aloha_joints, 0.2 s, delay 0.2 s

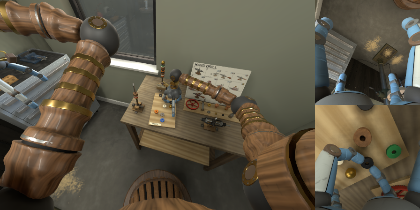R joints 42 64 -89 92 64 -91 144, 711 -192 15, 0 0 -100, -9 -100 0, 25, tips 0 -24 163, 145 0 159, 0 20 163, -144 0 159. L joints -21 103 70 116 -107 -101 -44, 489 532 427, 5 1 -100, -56 -83 -4, 195, tips 0 110 179, 110 0 179, 0 -110 179, -110 0 179. Torso joints 303. Camera 112 -8 761, 61 -6 -79, -10 -99 0
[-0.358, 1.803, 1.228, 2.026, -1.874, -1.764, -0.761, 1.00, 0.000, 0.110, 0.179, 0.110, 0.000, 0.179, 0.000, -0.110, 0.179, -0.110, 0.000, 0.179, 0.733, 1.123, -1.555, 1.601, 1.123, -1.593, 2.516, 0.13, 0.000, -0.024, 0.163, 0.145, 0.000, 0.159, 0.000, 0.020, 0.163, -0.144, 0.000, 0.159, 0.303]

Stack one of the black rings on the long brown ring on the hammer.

[-0.358, 1.803, 1.228, 2.026, -1.875, -1.764, -0.761, 1.00, 0.000, 0.110, 0.179, 0.110, 0.000, 0.179, 0.000, -0.110, 0.179, -0.110, 0.000, 0.179, 0.696, 1.179, -1.511, 1.643, 1.181, -1.648, 2.560, 0.05, 0.000, -0.018, 0.160, 0.131, 0.000, 0.170, 0.000, 0.013, 0.159, -0.131, 0.000, 0.169, 0.303]
